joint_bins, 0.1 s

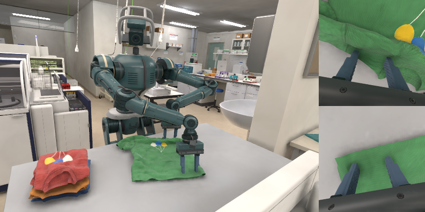R joints 73 -1 -93 49 -116 73 78, 588 -1 823, 23 -7 -97, -38 -92 -2, 50. L joints 76 35 -109 124 -116 75 71, 302 105 821, 0 0 -100, -40 -92 0, 50. Torso joints 414. Base. Camera 1055 -506 1292, -79 55 -27, 55 83 6

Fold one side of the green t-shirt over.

128 128 128 128 128 128 128 115 128 128 128 128 128 128 128 115 128 128 128 128
